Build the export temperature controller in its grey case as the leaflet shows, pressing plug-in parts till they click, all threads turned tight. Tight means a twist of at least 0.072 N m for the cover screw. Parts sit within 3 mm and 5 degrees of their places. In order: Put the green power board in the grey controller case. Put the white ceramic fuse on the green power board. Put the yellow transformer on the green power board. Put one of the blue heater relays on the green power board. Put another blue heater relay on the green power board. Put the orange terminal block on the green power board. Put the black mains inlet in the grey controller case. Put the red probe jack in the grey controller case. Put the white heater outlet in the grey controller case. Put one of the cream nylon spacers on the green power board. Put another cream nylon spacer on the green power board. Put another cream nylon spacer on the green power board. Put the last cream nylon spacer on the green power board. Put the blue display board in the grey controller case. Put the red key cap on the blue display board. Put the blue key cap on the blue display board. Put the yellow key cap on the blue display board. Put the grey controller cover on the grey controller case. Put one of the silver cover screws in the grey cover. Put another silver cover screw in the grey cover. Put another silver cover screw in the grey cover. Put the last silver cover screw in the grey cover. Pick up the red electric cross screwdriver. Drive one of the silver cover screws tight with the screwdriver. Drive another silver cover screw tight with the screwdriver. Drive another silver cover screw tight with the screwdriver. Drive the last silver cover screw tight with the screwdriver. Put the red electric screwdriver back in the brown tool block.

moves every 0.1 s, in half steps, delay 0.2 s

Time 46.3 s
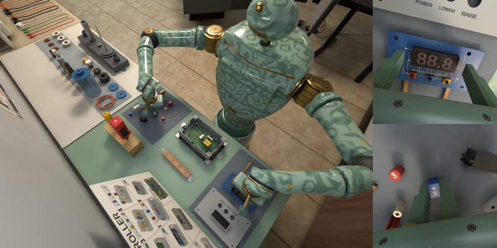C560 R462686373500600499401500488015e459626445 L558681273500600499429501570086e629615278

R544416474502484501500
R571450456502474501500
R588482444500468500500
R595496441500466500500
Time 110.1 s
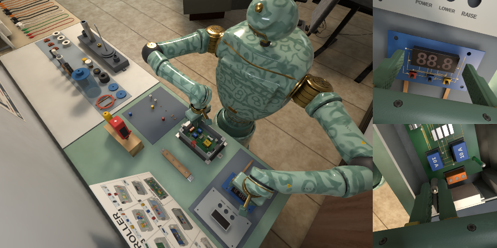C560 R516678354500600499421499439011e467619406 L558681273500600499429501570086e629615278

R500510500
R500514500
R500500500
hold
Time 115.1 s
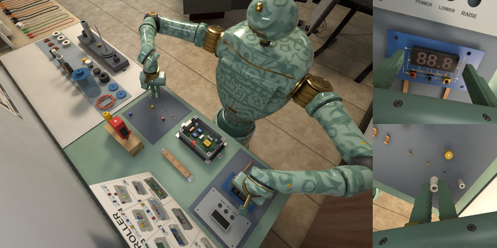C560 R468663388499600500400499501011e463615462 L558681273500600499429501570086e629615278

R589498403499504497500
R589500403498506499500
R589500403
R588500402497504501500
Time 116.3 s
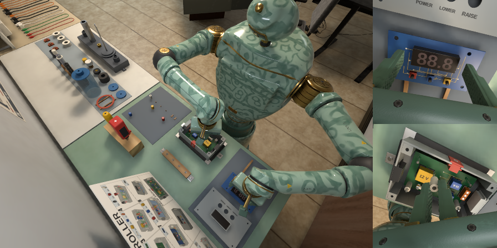C560 R521662327500600502401500511011e482611387 L558681273500600499429501570086e629615278

R504520493
R500510500500500500500
hold
hold
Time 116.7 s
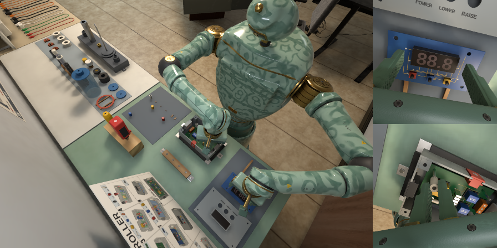C560 R527669321500600500401500513011e487615381 L558681273500600499429501570086e629615278

R500498500
hold
R500502500
R500504500
R500506500
R500508500
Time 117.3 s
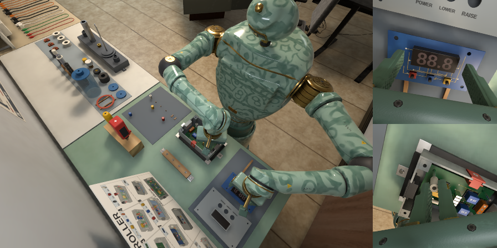C560 R527669321500600501401500513011e487616381 L558681273500600499429501570086e629615278

R502510501
R502510501
R500512500
R499512502
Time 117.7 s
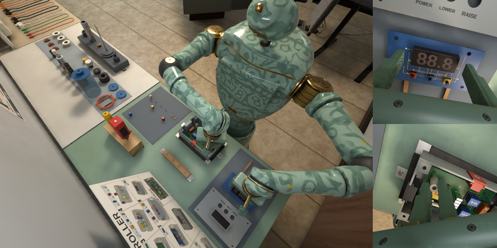C560 R527671321500600501401500513011e487617381 L558681273500600499429501570086e629615278

R502512501
R502510501
R502508501
R499510502
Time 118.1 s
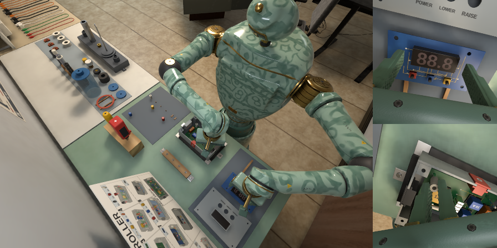C560 R527674321500600501401500513011e487619381 L558681273500600499429501570086e629615278

R499510502
R500510500
R502510501
R502510501
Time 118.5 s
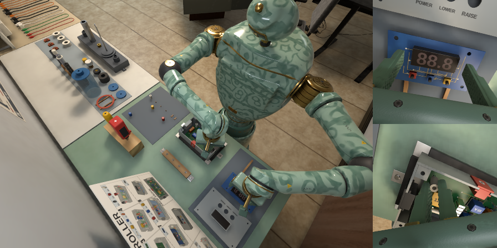C560 R527676321500600501401500513011e487620381 L558681273500600499429501570086e629615278

R500510500
R500510500
R502510501
R502512501
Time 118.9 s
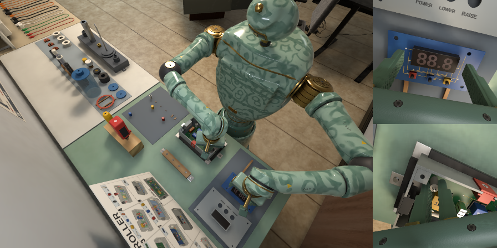C560 R527679321500600501401500513011e487622380 L558681273500600499429501570086e629615278

R500514500
R500500500500500500500
hold
hold
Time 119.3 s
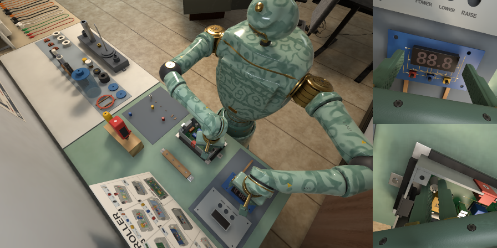C560 R527679321500600500401500513011e487622380 L558681273500600499429501570086e629615278

hold
hold
hold
R500500500500500500510
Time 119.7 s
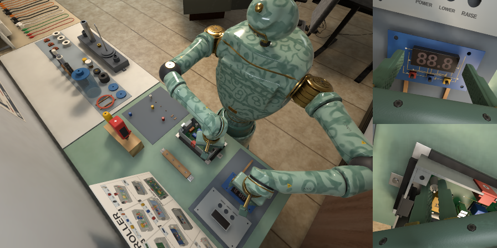C560 R527679321500600500401500513011e487622380 L558681273500600499429501570086e629615278

R500500500500500500505
hold
hold
R501490503
R501456503
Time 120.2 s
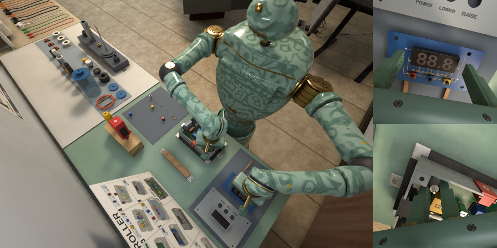C560 R527680321500600501401500513016e487622380 L558681273500600499429501570086e629615278

R496424507500502500500
R474424531500510500500
R449440557500518500500
R429468577501524498500
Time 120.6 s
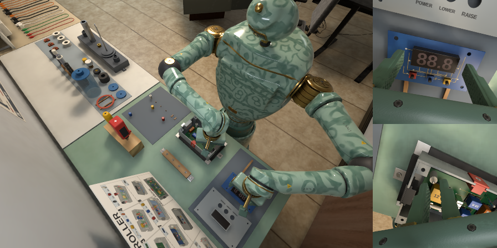C560 R526671321500600500401500513016e487616381 L558681273500600499429501570086e629615278

R419494588501528498512
R416504593501530498500
R418504594502532501500
R417504594502532501500
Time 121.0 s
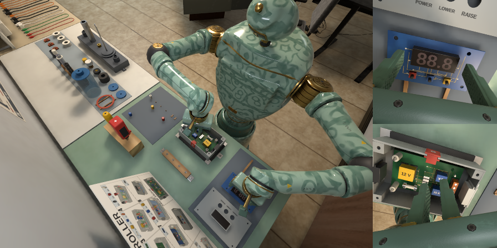C560 R512663337500600500405500530024e473612397 L558681273500600499429501570086e629615278

R416504593503530499500e461516611
R415504594503530499500
R416504593502530501500
R416504593502530501500
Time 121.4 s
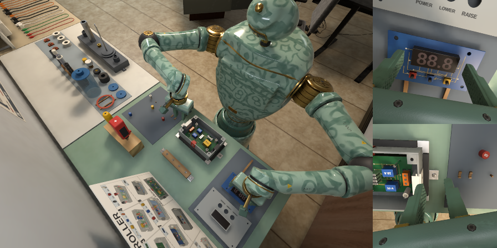C560 R494664357500600499414501552028e462615422 L558681273500600499429501570086e629615278

R415504594503530499500
R415506594503530499500
R416506593502530501500
R417510591502530501500
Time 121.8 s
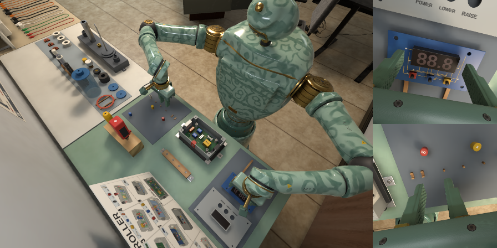C560 R475664378500600499428501570028e460617448 L558681273500600499429501570086e629615278

R424522584502528501500
R446548562502520501500
R469564535502510501500
R487556515
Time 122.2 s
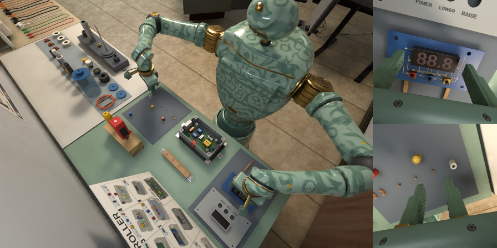C560 R458667397501600499446501584028e465619469 L558681273500600499429501570086e629615278

R497536505
R501518503
hold
hold
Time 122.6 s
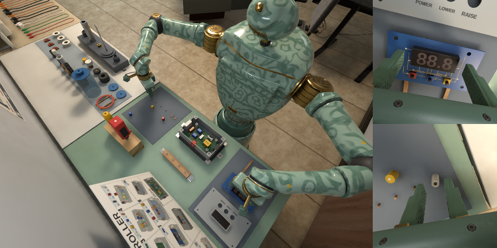C560 R454678402500600500449500586028e466623473 L558681273500600499429501570086e629615278

R502500501
R502512501499502502500
R502522501
R500516500
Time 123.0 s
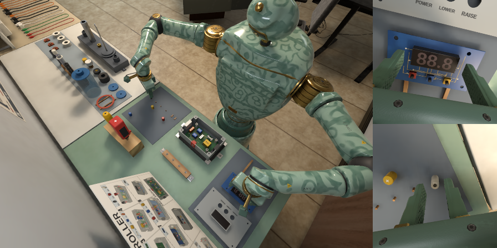C560 R454680402500600500450500586028e466623473 L558681273500600499429501570086e629615278

R500506500
hold
R502500501
R502500501500500500472
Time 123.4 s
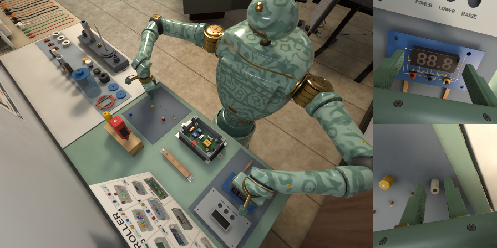C560 R454683402500600500450500587028e466624473 L558681273500600499429501570086e629615278

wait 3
R500498500
hold
hold
R500458500
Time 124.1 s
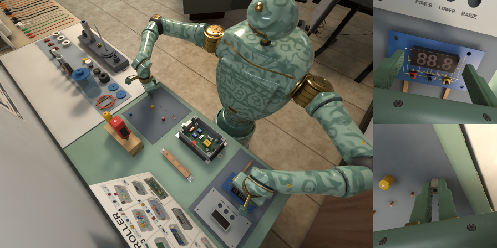C560 R454683402500600500450500587010e466624473 L558681273500600499429501570086e629615278

R505416496
R522402478
R540412455
R561448430e478470429
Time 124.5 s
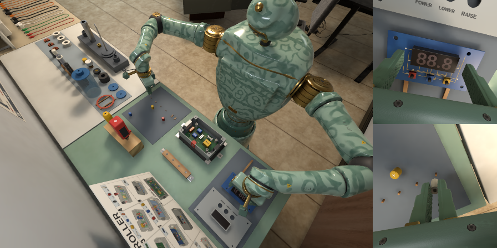C560 R455671401499600499450501587010e466622473 L558681273500600499429501570086e629615278

R577484414
R583496406
R586500404
R585500406
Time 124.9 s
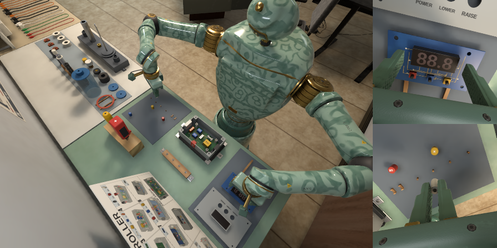C560 R468662385499600500450499587010e462616459 L558681273500600499429501570086e629615278

R584500407
R584500407
R585500406
R583500406
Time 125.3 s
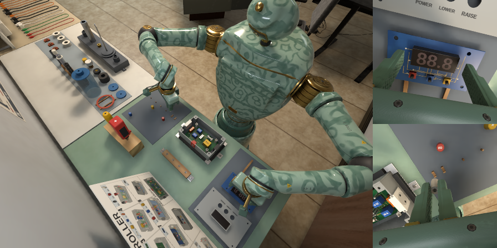C560 R486662364499600500450499587010e460616433 L558681273500600499429501570086e629615278

R578504413
R560520432
R539538456
R518534481
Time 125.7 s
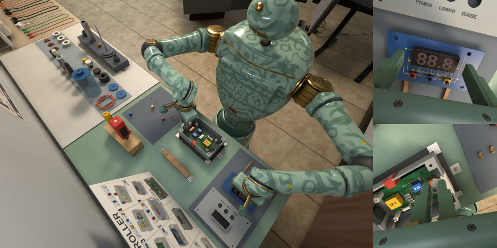C560 R503663344499600501450499587010e467616408 L558681273500600499429501570086e629615278

R503520495
R500510500
hold
hold
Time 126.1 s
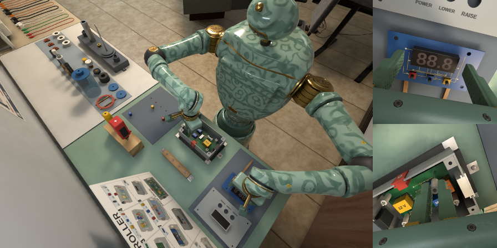C560 R506669340500600500450500587010e470620401 L558681273500600499429501570086e629615278

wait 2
R501502503500498500500
R502506501
R502508501
R502510501
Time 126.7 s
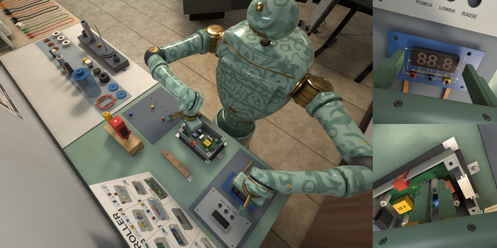C560 R507669340500600500450500586010e470621401 L558681273500600499429501570086e629615278

R501510503
R501510503
R500510500
R500510500501500498500
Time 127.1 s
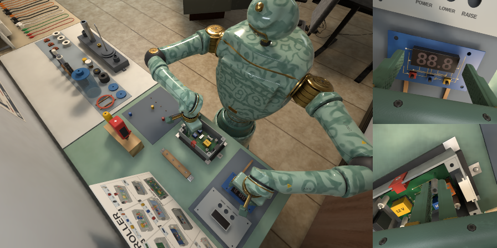C560 R507672340500600500449500586010e470622401 L558681273500600499429501570086e629615278

R502510501
R502512501
R502510501
R502510501
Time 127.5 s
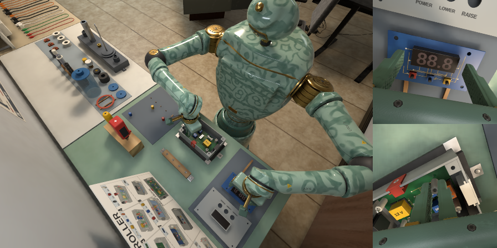C560 R507674340501600500449500586010e470624401 L558681273500600499429501570086e629615278

R502510501
R502510501
R502510501
R502510501
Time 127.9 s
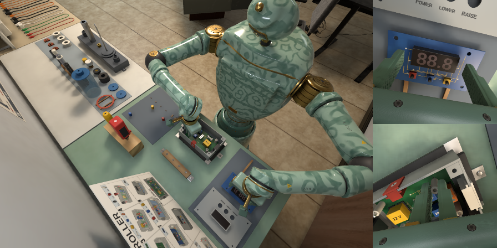C560 R507677340500600500449500586010e470625401 L558681273500600499429501570086e629615278

R500510500
R500510500
R502510501
R502514501
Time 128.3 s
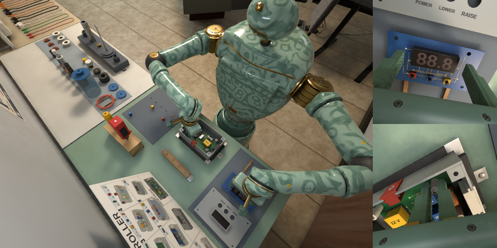C560 R507679340501600500449500586010e470627402 L558681273500600499429501570086e629615278

R500500500
hold
hold
hold
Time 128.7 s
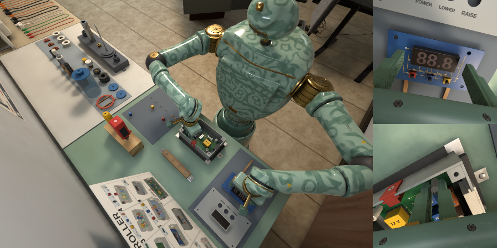C560 R507679340500600500449500586010e470627401 L558681273500600499429501570086e629615278

hold
hold
R501500503500500500510 L500516500
R501494503500500500506 L500530500
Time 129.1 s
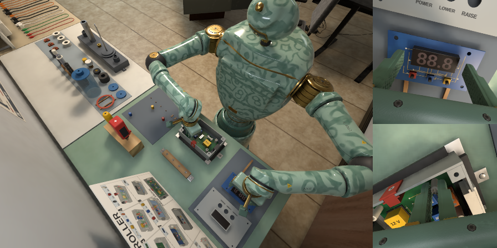C560 R507679340500600500449500586010e470627401 L558681273500600499429501570086e629615278

R500462500 L502524501
R498426503 L502508501500500500460
R479420520 L502500501500500500460
R454438539 L501500503500500500460
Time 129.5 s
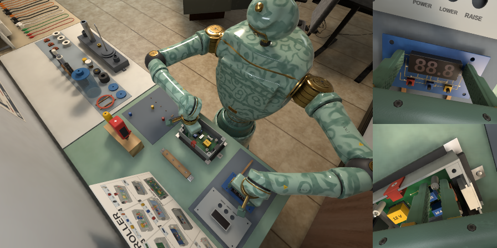C560 R506676340501600500449500586016e470625402 L558685273500600499429501570086e628617278

R432466555 L499500502500500500490
R420490565500500500515 L499500502500500500490
R415502568 L500500500500500500490
R415502568
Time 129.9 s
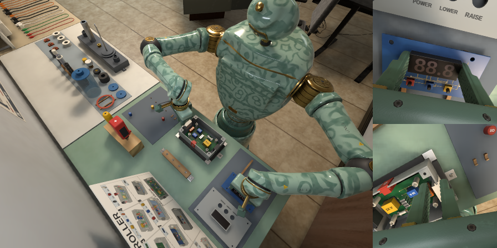C560 R495663349500600500449501586016e465616412 L558685273500600499429501570069e628617278

R419502566
R425502561
R443502546
R463502530501502503500
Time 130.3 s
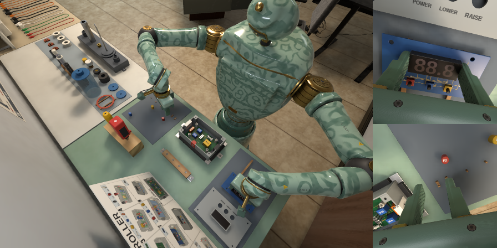C560 R479663363501600499449501586031e460616432 L558685273500600499429501570069e628617278

R480500515
hold
hold
hold
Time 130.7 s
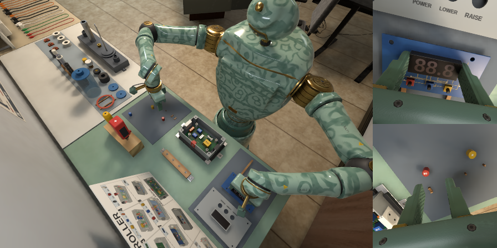C560 R470664370500600499450501586031e460616441 L558685273500600499429501570069e628617278

L502466501
L498430506
L483412529
L465416556500500500500
L446446584
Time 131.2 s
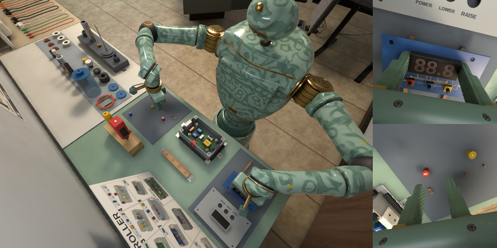C560 R470664370500600500450500587031e460616441 L557678273500600499429501570069e629614278

L432480604
L428498611
L429500613
L430498615
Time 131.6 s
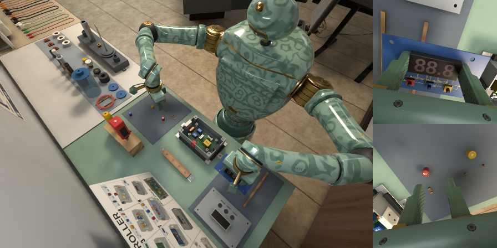C560 R470664370500600500450500587031e460616441 L546667290500600499429501570069e617605280

L429498613
L427498612
L431500606
L450516582
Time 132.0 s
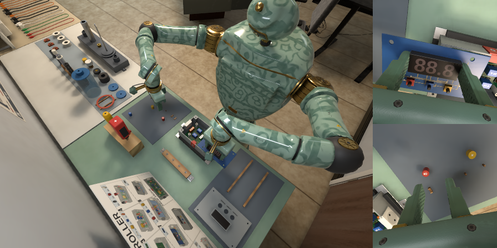C560 R470664370500600500450500587031e460616441 L531667315501600499429501570069e595600286

L470530552
L486524524
L496512507
hold
